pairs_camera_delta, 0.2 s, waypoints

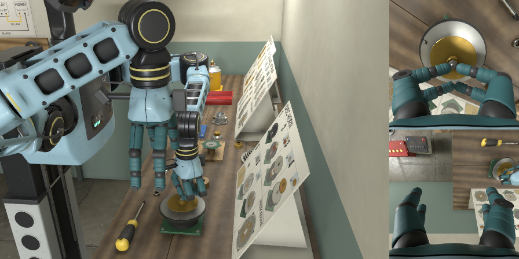R -62 52 602, 3 91 41, 12 -41 90, 112, tips 19 -66 131, 19 66 131, -19 66 131, -19 -66 131. L -15 187 989, 3 91 41, -42 -36 83, 7, tips 19 11 108, 19 -12 108, -19 -7 108, -19 8 108. Base. Camera 644, -3 -91 -41

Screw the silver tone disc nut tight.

R: position x=+0 y=+0 z=+0 rotation rx=-0.1 ry=+0.0 rz=+0.0 thumb thumb_x=+0 thumb_y=+0 thumb_z=+0 index index_x=+0 index_y=+0 index_z=+0 middle middle_x=+0 middle_y=+0 middle_z=+0 ring ring_x=+0 ring_y=+0 ring_z=+0 | L: position x=+0 y=+0 z=+0 rotation rx=+0.1 ry=+0.1 rz=+0.0 grip=+17 thumb thumb_x=+0 thumb_y=+7 thumb_z=+1 index index_x=+0 index_y=-10 index_z=+1 middle middle_x=+0 middle_y=-10 middle_z=+0 ring ring_x=+0 ring_y=+9 ring_z=+0 | base forward=+0 left=+0 turn_left=+0.0
